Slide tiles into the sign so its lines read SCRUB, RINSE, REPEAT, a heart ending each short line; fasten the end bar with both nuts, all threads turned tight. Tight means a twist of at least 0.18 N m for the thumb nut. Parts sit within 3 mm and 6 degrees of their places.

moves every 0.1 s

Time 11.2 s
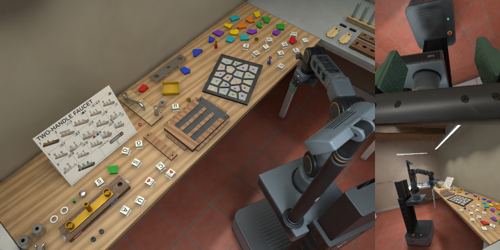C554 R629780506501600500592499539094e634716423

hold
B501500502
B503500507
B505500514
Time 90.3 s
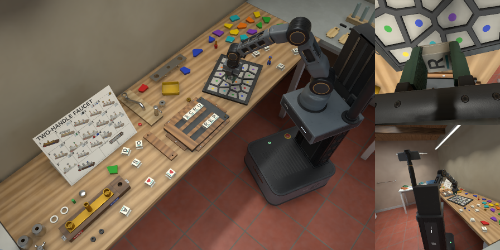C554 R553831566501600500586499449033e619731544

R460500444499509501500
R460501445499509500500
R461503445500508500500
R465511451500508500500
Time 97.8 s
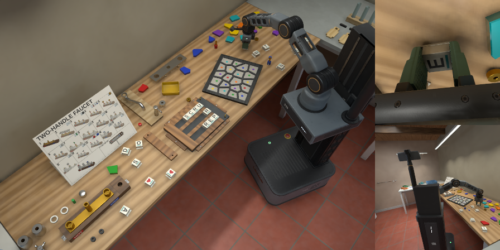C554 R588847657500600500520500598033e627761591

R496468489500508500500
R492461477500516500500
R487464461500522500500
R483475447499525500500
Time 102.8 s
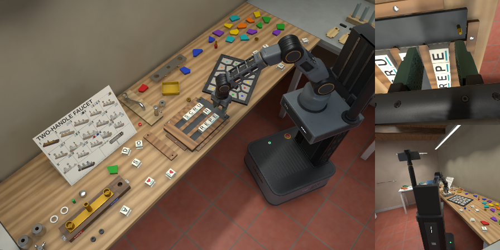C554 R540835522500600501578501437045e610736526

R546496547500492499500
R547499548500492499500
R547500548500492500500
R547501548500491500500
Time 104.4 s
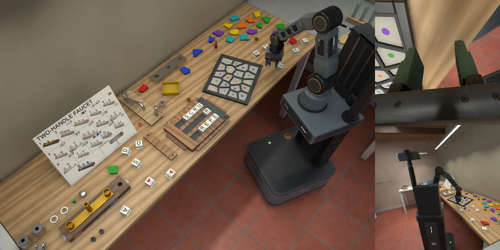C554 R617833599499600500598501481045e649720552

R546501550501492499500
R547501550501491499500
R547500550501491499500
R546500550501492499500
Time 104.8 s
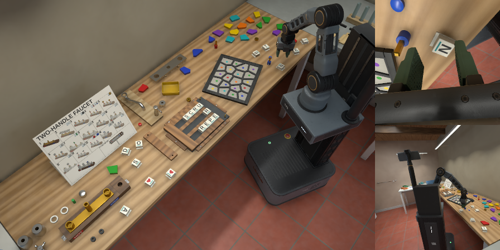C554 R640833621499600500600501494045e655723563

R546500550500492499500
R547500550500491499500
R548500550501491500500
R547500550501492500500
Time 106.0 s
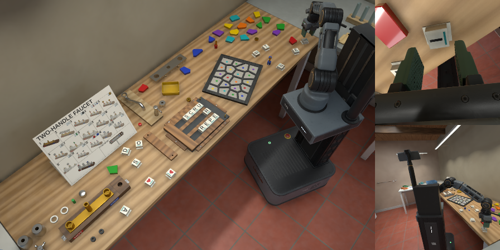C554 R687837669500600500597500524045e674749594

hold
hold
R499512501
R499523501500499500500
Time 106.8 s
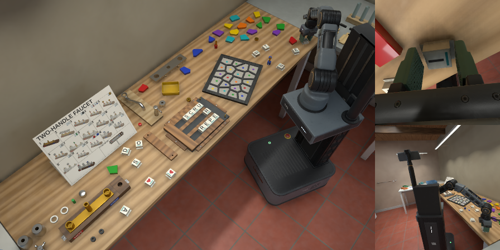C554 R687848669500600500597500526045e674755597

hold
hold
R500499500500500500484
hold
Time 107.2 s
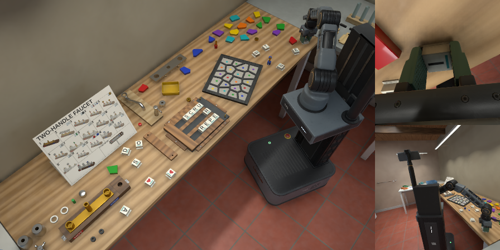C554 R687850669500600500597500526034e674755597

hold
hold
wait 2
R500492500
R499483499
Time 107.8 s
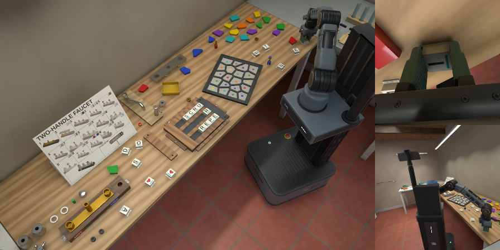C554 R687849669500600500597500526033e674755597

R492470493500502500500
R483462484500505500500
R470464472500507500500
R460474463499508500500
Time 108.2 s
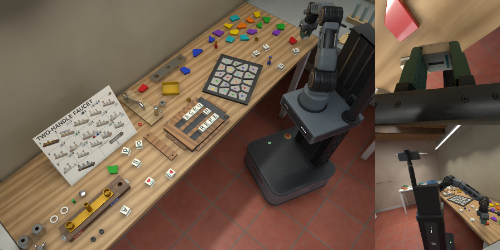C554 R680835663500600501598500520034e670743589

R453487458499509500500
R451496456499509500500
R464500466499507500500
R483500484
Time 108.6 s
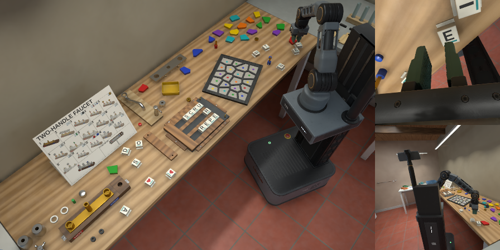C554 R663831648501600500600499509022e662731577

hold
hold
R507500506500498500523
R516500513500495500500
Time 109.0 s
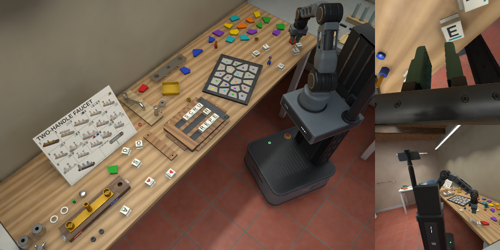C554 R661831647501600500600499508022e662732578

R528505524500492500500
R534511530500489500500
R528515525500490500500
R517516514500493500500
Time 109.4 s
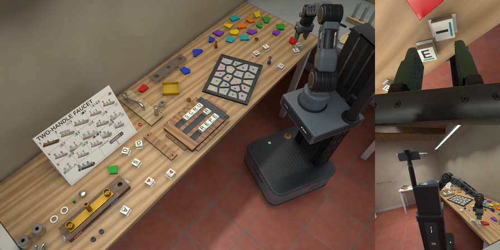C554 R674835657500600500598500521045e667739586

R506510506
R502504502
hold
hold
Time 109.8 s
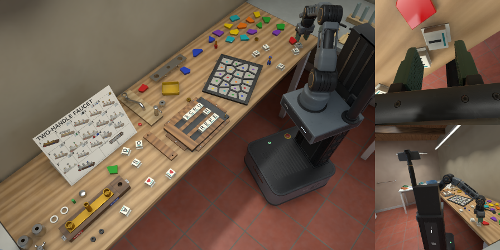C554 R675838659500600500597500524045e668741588

R499511501500499500500
R498523501500498500500
R498528501
R500523500501499500493
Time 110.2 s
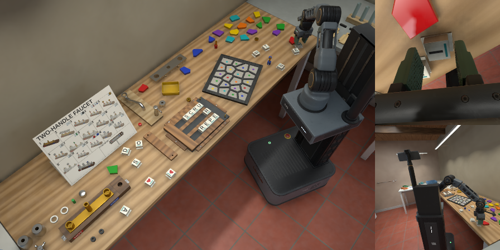C554 R675844659500600500597500526045e668745591

R500515500
R500508500
hold
hold
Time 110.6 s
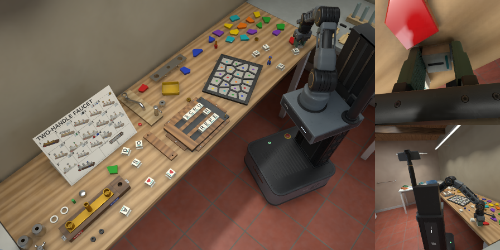C554 R675850659500600500596500526038e668747592

R500500500500500500484
hold
hold
hold
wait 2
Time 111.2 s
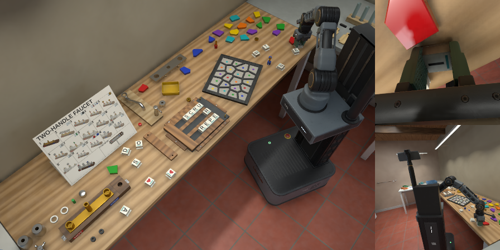C554 R675850659500600501596500526033e668747592

R500492500
R499483499
R492470493500503500500
R483462484499506500500
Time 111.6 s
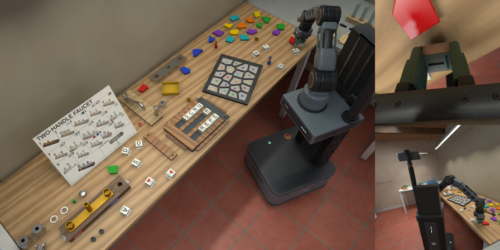C554 R675845659500600501597500526033e668743589

R471464473499508500500
R461474464500509500500
R455486459500509501500
R452495457499509501500
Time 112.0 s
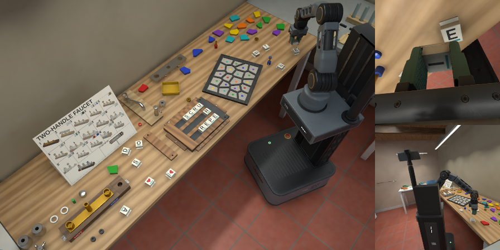C554 R658831645500600501599500513033e661730576

R451500455499509500500
R451501455499509500500
R452500456500509501500
R452500456500509501500
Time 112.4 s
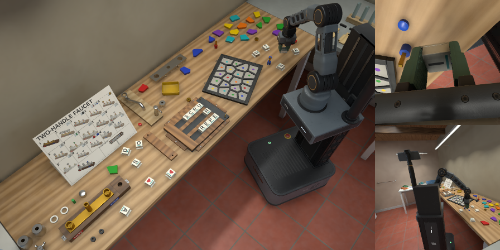C554 R638831627500600500600500499033e654724565

R451501456499509501500
R451501456499509500500
R451500456499510500500
R451500455499510501500
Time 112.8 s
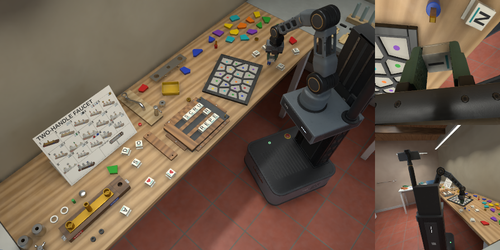C554 R620831611501600500599499488033e648721556

R451501456500509501500
R451501457500509501500
R451500456499509501500
R451500456499509501500
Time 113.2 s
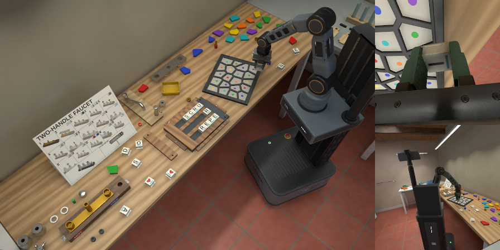C554 R596831590500600501596500473033e641721549

R451501456499509500500
R450501456499510500500
R450500456499510501500
R450500456499509501500
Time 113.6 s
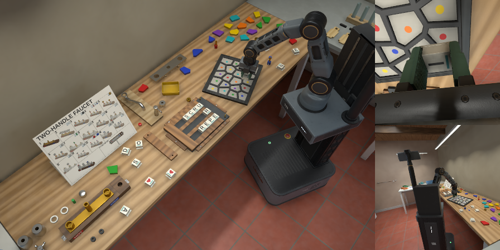C554 R578831574501600500592500461033e632723545

R450500456500509500500
R450500456500509500500
R450501455499509501500
R450501456499509501500
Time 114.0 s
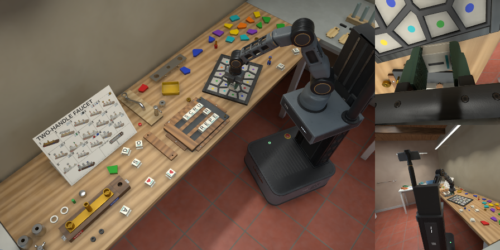C554 R555831554500600500585500448033e621729539

R450501456499510500500
R451503457500509500500
R456512461500509501500
R463520467500508501500
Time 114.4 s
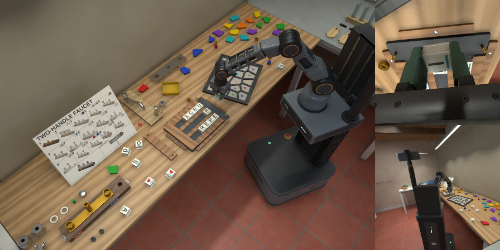C554 R535833536501600501577500437033e608739532

R475522478499506501500
R486518488
R494510495
R498503498500501500500
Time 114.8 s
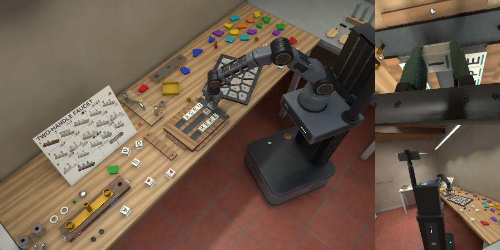C554 R528840530500600500574500433033e601746530

hold
R500500501
hold
hold
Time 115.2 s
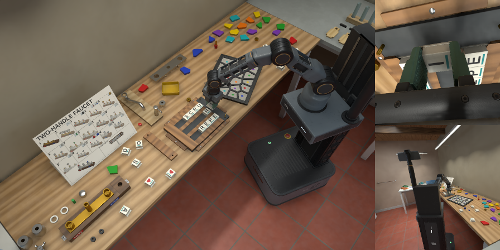C554 R528840530500600500573500432033e601746530

R502510502
R504519505501500500500
R503520504
R500513501
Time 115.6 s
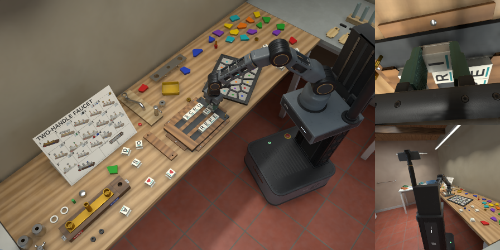C554 R529845531500600501573500432033e599748530

R498506497
R495502494
R490501489
R486501484
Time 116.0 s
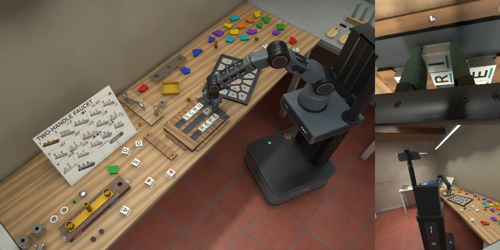C554 R526847529500600501573500432033e598751529

R485500483
R487500485500500500512
R492500491
hold
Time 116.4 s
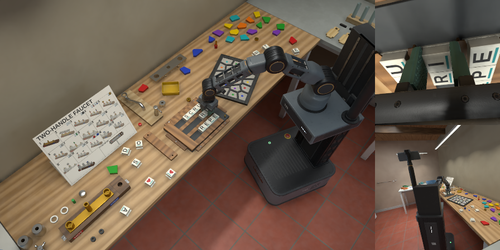C554 R521847523500600501573500432036e595755526

hold
hold
hold
R500492500
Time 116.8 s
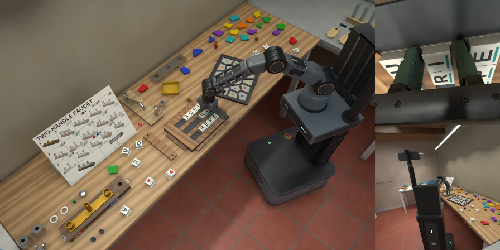C554 R521847523500600501573500432045e595755526

R502483502
R512472507
R526467514
R541474522
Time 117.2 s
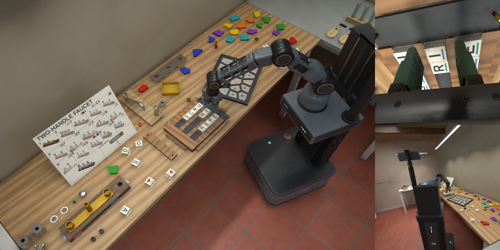C554 R528835527500600501573501432045e601746528

R552487529
R558496532
R558499532
R558501533
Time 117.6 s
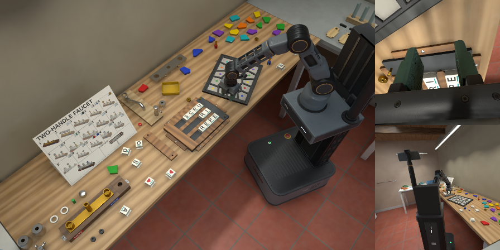C554 R552833540500600501573501432045e617731533

R557501534
R556501536
R553500539
R548500545
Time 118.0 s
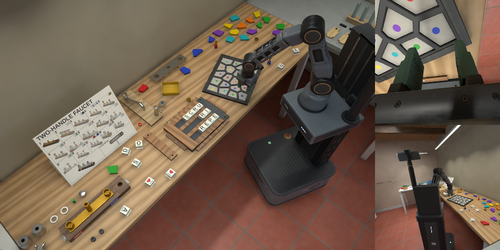C554 R573833553500600500573501432045e631723538

R543501550
R538501555
R534500557
R534500556
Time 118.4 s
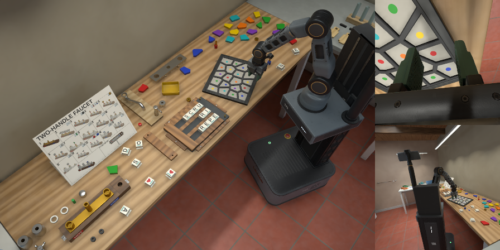C554 R592834578500600500573500432045e639721545

R538500554
R544500551
R548500547
R553500540
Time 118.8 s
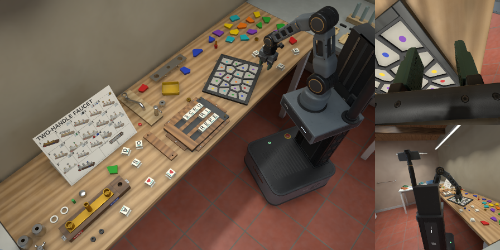C554 R611834598500600500573500432045e645721551

R556501533
R556502527
R550505521
R536509514
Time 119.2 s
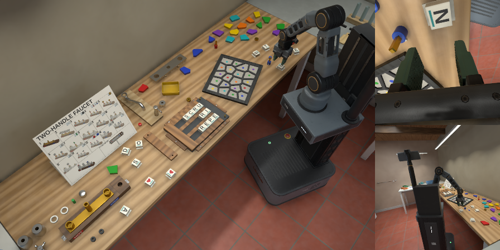C554 R633835608500600500573500432045e653720555

R520511508
R508508504
hold
hold
hold
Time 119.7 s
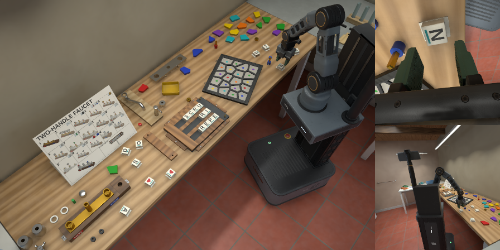C554 R637838609500600500573500432045e654721558

R501511502500499500500
R501522504500497500500
R501526504500497500500
R500523502500498500493
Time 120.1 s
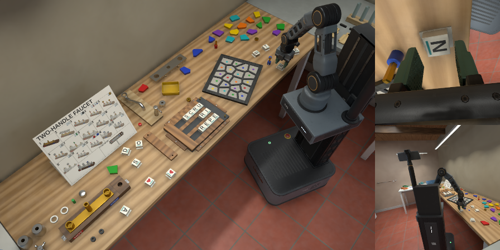C554 R637845610500600500575500434045e652724564

R500515500
R500508500
hold
hold
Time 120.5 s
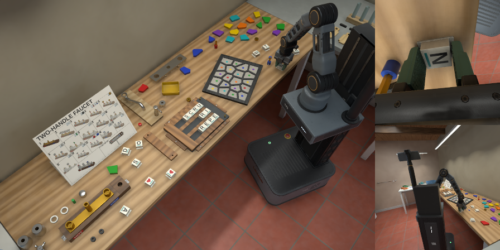C554 R637849610500600500576500435038e651727568

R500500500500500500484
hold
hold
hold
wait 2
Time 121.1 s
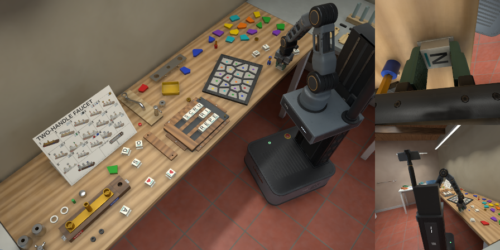C554 R637849610500600500576500435033e651727568

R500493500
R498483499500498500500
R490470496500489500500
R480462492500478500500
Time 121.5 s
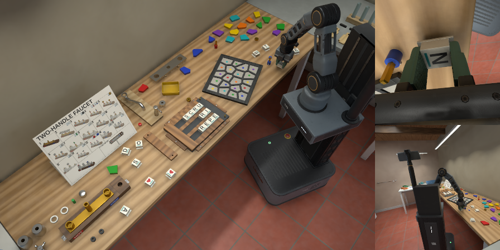C554 R636845610500600500578500437033e652723562

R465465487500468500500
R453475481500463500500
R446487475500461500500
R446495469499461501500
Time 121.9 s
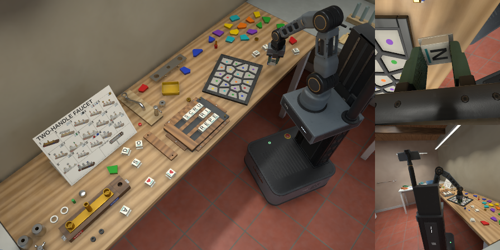C554 R617831602501600501599499486032e649720552

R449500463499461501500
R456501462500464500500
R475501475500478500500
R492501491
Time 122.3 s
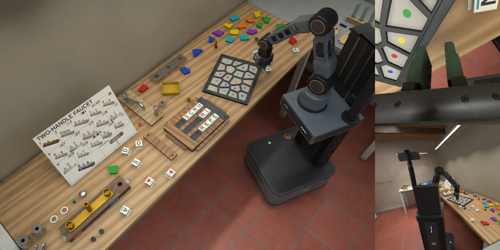C554 R600831589501600501594499533022e644720548

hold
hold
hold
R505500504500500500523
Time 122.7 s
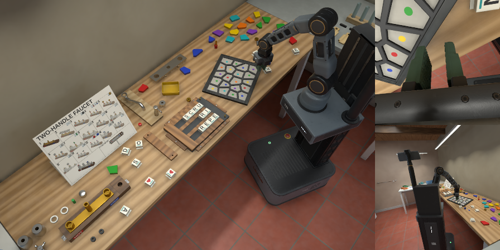C554 R600831589500600500594500533022e644720548

R511500509
R520500517500501500500
R527501523500502500500
R530507526500503500500
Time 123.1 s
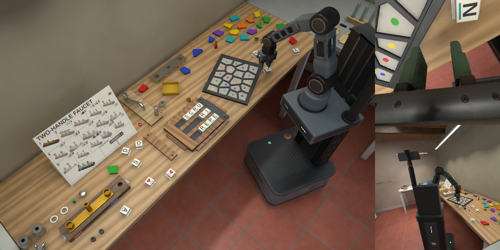C554 R608831595500600500595500532040e646720550

R527514524
R519516516500502500500
R510513509
R504507503
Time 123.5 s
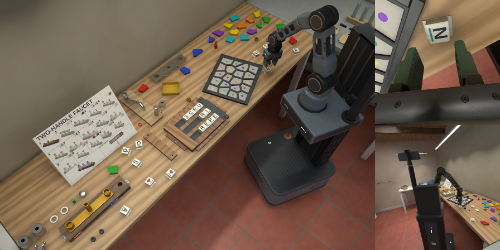C554 R616837602500600500596500529045e646722556

hold
hold
hold
R500511501
R499522501
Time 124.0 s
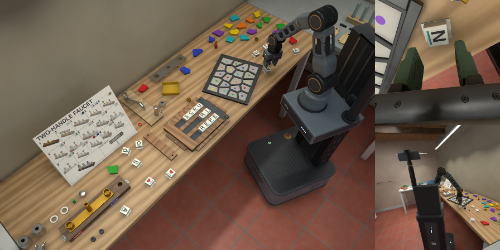C554 R617839603500600500596500529045e645723557

R499526501
R499522501500500500493
R500515500
R500508500
